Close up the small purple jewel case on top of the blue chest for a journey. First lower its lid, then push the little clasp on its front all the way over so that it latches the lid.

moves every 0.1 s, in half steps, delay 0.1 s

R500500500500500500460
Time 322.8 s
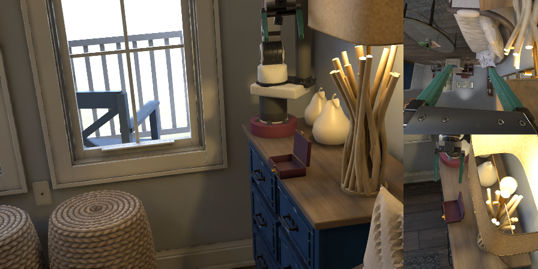C519 R550561607494555417600496491080

R502518502507502495460
R507544507517506487460
R510572510526510476460
R516596515536514468460
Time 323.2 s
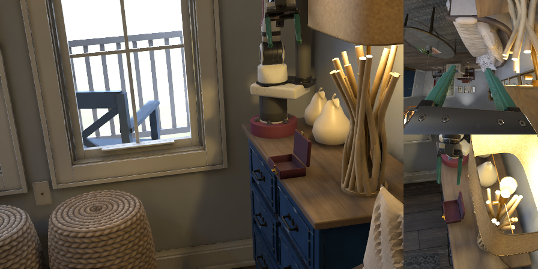C519 R551567608496562421599491488056

R517608517543518463460
R519610520547520462465
R519608520547520462500
R519606520547522462500
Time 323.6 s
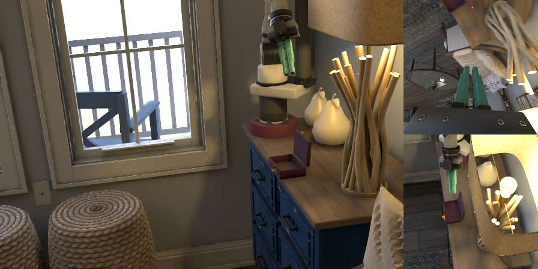C519 R555589611506582443591472469000

R519604520548524460500
R521600520548526460500
R521594518543524461500
R518584515539524464500
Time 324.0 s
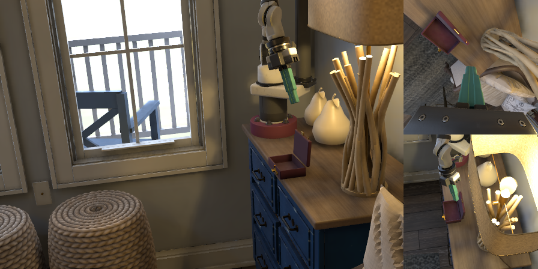C519 R559611615524593471573463443000

R514568513534520469500
R512552510526516476500
R507532507515512486500
R504512503505506495500
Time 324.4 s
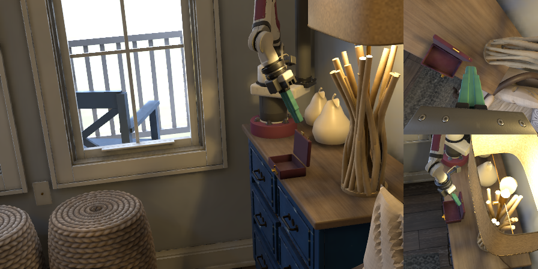C519 R562624618540591487556464426000

hold
R500500500
hold
R518512513500498500500
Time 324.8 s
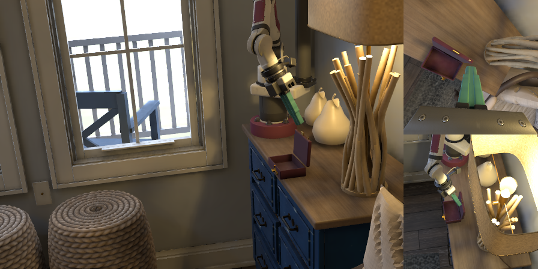C519 R562625618541590487555464424000

R545528532
R557544536500498500500
R551552523500498500500
R533550510
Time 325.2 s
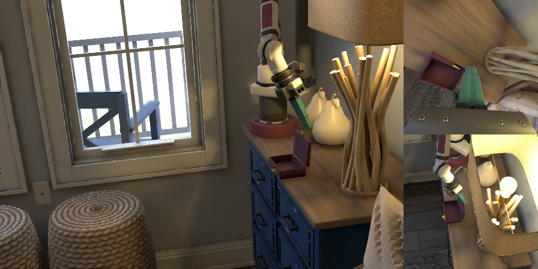C519 R571631623541590488556464425000

R514540502
R484524497
R453510492
R437506489
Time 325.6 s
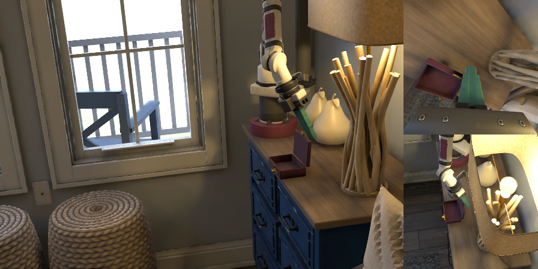C519 R571639623542590488556464425000

R441512488
R449520489
R457526490
R465532494
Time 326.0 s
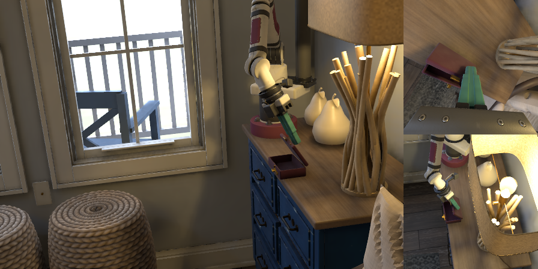C519 R560641621542590488556464425000

R470534495
R478534496
R486530498
R492522499
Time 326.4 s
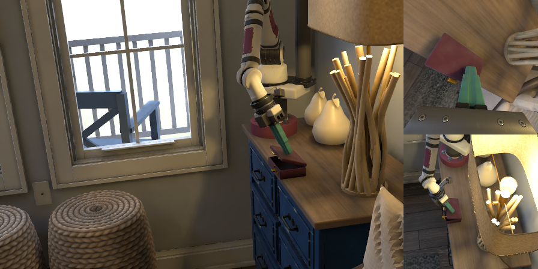C519 R554648620542590488556464425000

R496518499
R498514498
R498510500
R494498499
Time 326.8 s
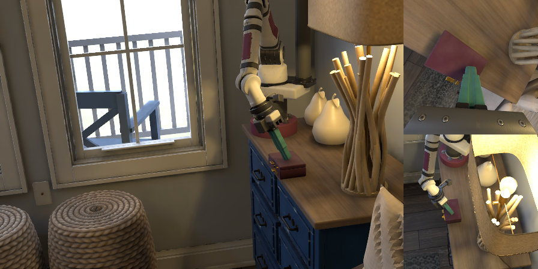C519 R553652620542590488556464425000

R490482496500500500540
R475474490500500500540
R454478482500500500540
R443490476500500500540
